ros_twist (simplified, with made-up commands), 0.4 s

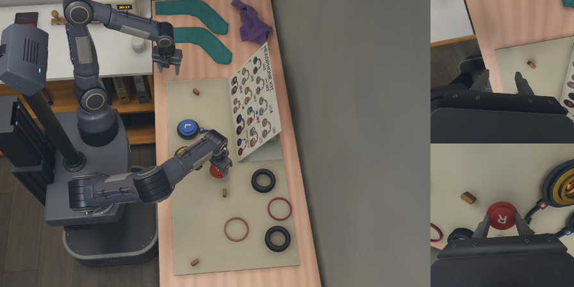R 527 -79 63, 7 -1 -100, -62 78 -5, 54. L 359 332 143, 0 0 -100, 97 -26 0, 58. Base. Camera 441 -787 1706, 4 44 -90, 100 -8 1

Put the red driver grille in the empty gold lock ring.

right_twist: {linear: {x: -0.207, y: 0.119, z: 0.082}, angular: {x: 0.07, y: -0.16, z: -0.83}}
right_gripper: {position: 0.048}
left_twist: {linear: {x: 0.000, y: 0.001, z: 0.000}, angular: {x: 0.00, y: 0.00, z: 0.00}}
left_gripper: {position: 0.058}
cmd_vel: {linear: {x: 0.000, y: 0.000}, angular: {z: 0.000}}
